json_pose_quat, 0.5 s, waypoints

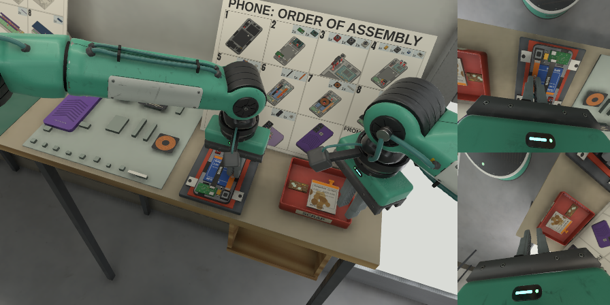R 400 -393 110, 0 0 -100, 92 39 0, 13. L 524 -206 32, 0 0 -100, 30 95 0, 4. Camera 97 -178 594, 64 -2 -77, 2 -100 5
{"right": {"position": [0.400, -0.393, 0.110], "rotation": [0.001, 0.552, 0.834, 0.000], "gripper": 0.013}, "left": {"position": [0.524, -0.206, 0.032], "rotation": [0.001, -0.151, -0.989, 0.001], "gripper": 0.004}}

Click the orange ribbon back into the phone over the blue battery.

{"right": {"position": [0.401, -0.394, 0.109], "rotation": [0.000, 0.552, 0.834, 0.000]}, "left": {"position": [0.524, -0.206, 0.037], "rotation": [0.002, -0.152, -0.988, 0.000], "gripper": 0.007}}
